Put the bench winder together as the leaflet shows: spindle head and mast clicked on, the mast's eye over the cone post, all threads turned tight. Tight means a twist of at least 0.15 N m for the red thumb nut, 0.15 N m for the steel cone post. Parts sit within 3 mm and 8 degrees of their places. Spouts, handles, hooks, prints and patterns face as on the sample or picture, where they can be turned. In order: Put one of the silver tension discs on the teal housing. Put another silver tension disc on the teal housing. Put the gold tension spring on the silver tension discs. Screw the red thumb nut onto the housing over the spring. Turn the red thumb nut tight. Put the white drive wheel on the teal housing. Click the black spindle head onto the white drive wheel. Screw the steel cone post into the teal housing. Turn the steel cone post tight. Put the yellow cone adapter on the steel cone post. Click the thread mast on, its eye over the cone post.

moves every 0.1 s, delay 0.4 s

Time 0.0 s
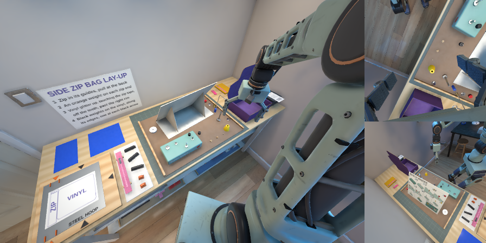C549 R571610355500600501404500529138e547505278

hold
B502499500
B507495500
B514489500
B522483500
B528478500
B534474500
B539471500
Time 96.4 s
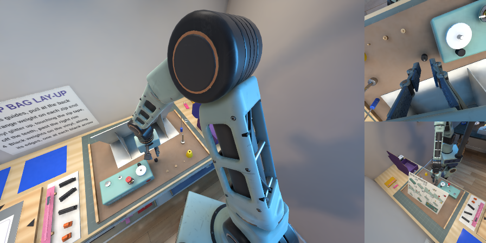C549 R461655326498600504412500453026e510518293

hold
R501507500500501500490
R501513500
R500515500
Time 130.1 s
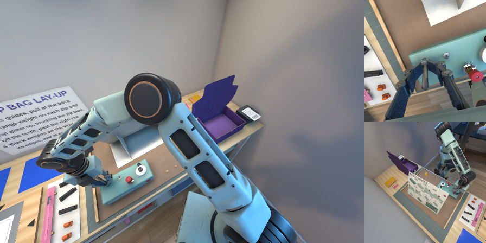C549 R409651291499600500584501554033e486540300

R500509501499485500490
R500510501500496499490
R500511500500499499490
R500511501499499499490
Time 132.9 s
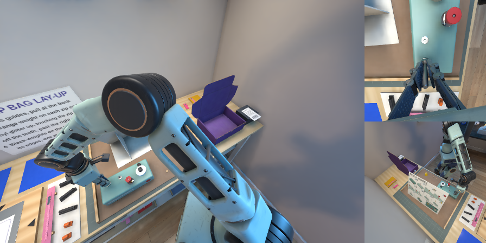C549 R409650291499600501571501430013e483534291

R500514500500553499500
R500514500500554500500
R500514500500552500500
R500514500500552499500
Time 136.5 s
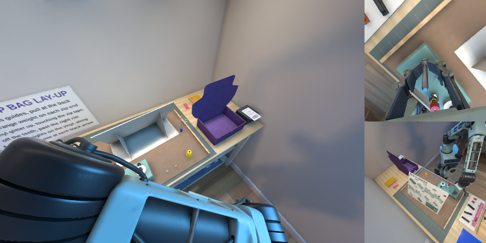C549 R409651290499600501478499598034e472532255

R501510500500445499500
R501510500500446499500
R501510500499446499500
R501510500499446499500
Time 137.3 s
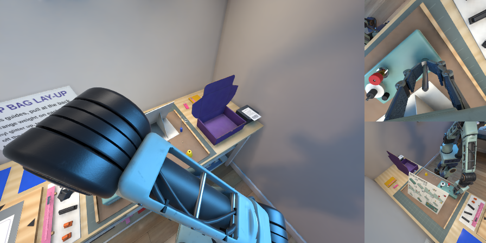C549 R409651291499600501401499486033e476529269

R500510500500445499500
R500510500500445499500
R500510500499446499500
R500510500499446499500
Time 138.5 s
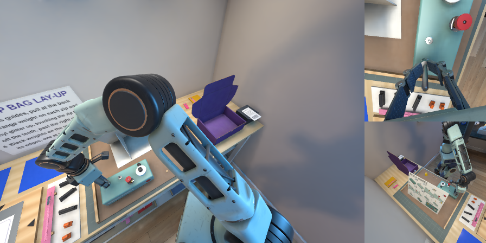C549 R409651291499600501588501452033e483534291

R501510500500446500500
R501510500499445500500
R501510500499449499490
R501510500500467499490
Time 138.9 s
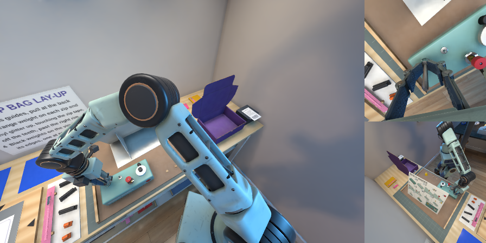C549 R409651291499600500596501529034e485538298

R501510500500485500490
R501511500499495500490
R501512501499499499490
R501513501499500499490
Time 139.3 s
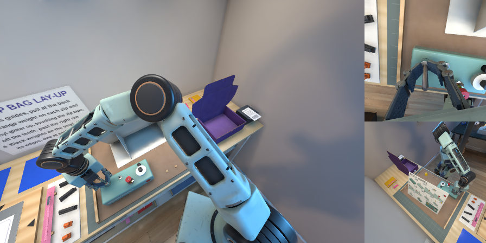C549 R409651291499600500551500586032e487543304

R501514500500500499490
hold
hold
R501515501499515499500
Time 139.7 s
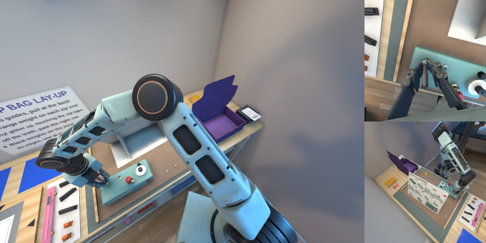C549 R409650291499600500545500589021e487543305

R501515501499533499500
R501515500499546499500
R501515500499553499500
R501515500500555499500
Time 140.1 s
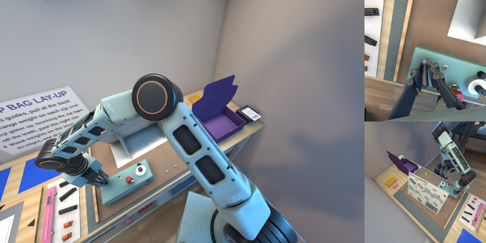C549 R409650291499600501547500588014e487543305

R501516500500556499500
R501516500499557499500
R500516500499556499500
R500516500500556499500
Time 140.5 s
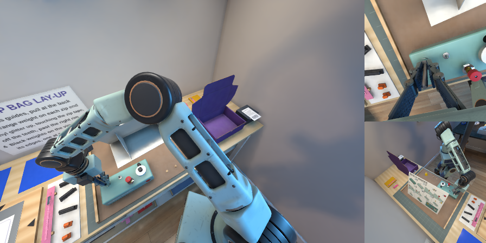C549 R409650291498600500593502538013e486539300

R500516500500557499500
R500516500499557499500
R500516500499556499500
R500516500500556499500
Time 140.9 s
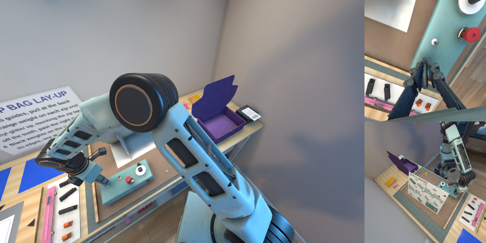C549 R409650291498600500594502467014e484535293

R500516500500556499500
R500516500500557499500
R500516500500556499500
R500516500500556499500
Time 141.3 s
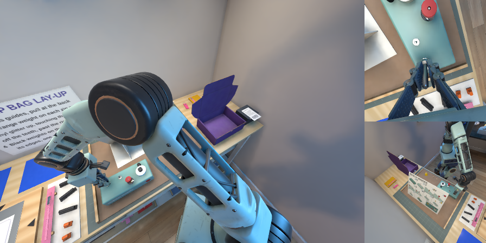C549 R409650291498600500530501405014e482532286

R500516500500556500500
R501516501500557500500
R501516501500556499500
R501516501500556499500
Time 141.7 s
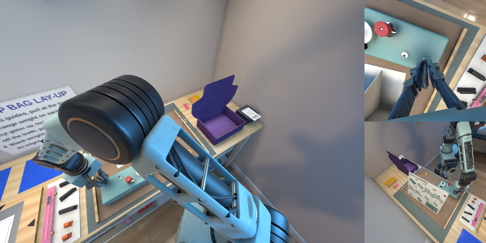C549 R409650291499600501450500414014e479530278

R501516501500556499500
R501516501500557499500
R501516501500556499500
R501516501500556499500
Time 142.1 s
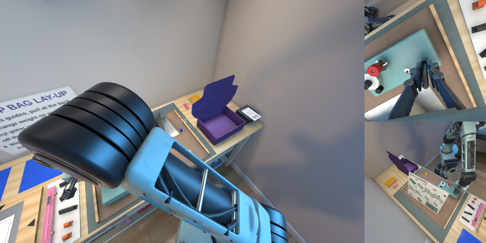C549 R409650291499600501402499479014e477529271

R501516501500552499500
R501516500500534499500e490508486
R501516500500515499500e492507492
hold
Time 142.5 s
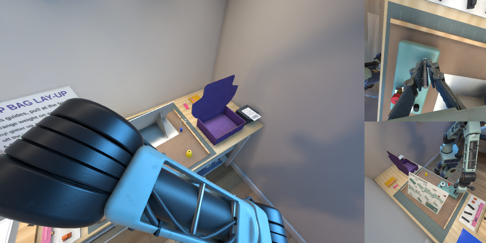C549 R409650291499600500413499549013e475529264

hold
R501516500500522499500
R501516501500540499500
R501516500500530499500
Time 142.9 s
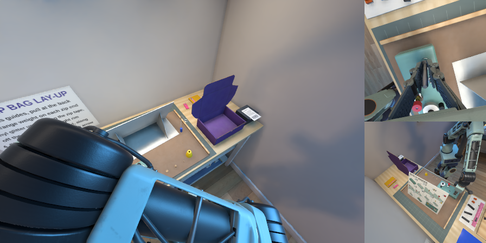C549 R409650291499600500449499586013e473530259

R501516500500512499500
hold
hold
R501516500500522498500
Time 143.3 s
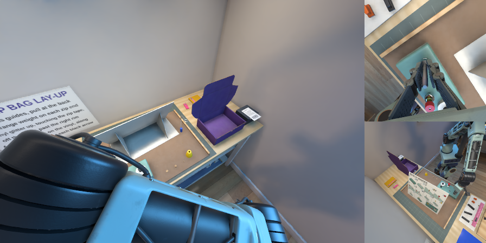C549 R409650291498600500482500598014e472531257

R501516500500540499500
R501516500500531499500e494507495
Re496506501
hold
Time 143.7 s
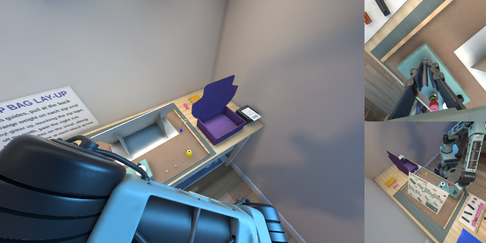C549 R408650291498600500491500600013e472531255

hold
R498502501500500500500
hold
hold
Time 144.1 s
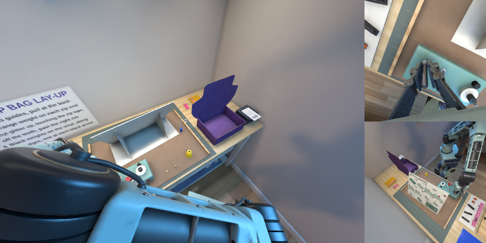C549 R408650291498600500526501597014e471532253

hold
R500500500
hold
hold
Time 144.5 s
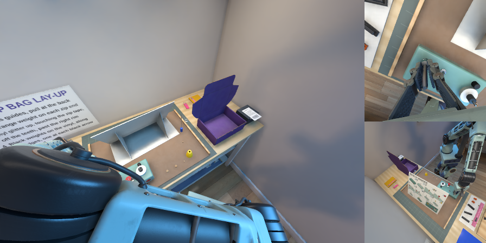C549 R409649291498600500526501596014e472531253

hold
R499501500500500500524
hold
hold
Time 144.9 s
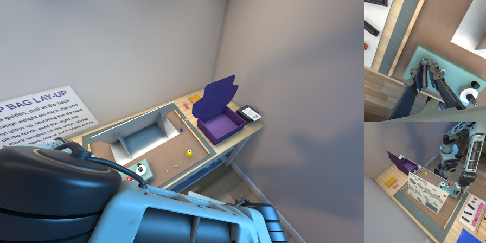C549 R409649291498600500526501596014e472531253

hold
hold
hold
R502508500500484499500
R504515499500467499500
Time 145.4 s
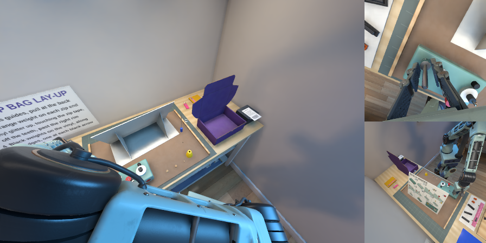C549 R409649291499600500526500596028e472531253

R503512499500456499500
R501504500500450500500
R500500500500447501500
R500500500500446500500
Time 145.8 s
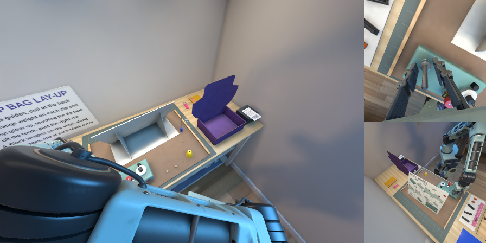C549 R409650291499600500524500597038e472532254

R500500500500446500500
R500500500500446500500
R500500500500446500500
R500500500499446500500
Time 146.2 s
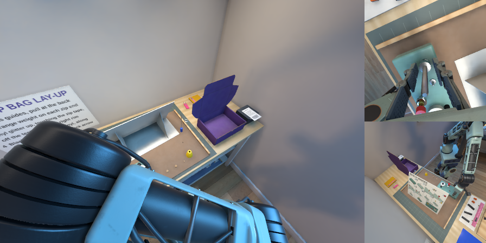C549 R410654290500600500449499586038e473531260

R500500500499446500500
R500500500500447500500
R500500500500446500500
R500501500500446500500
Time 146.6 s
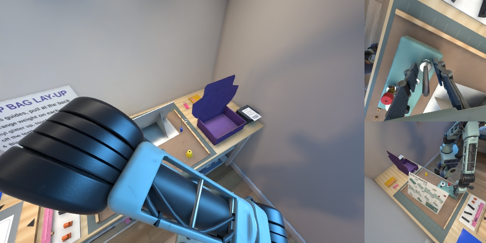C549 R410654290499600501403499522038e475530267

R500501500500447500500
R500501499500446500500
R500500500500446500500
R500500500500446500500
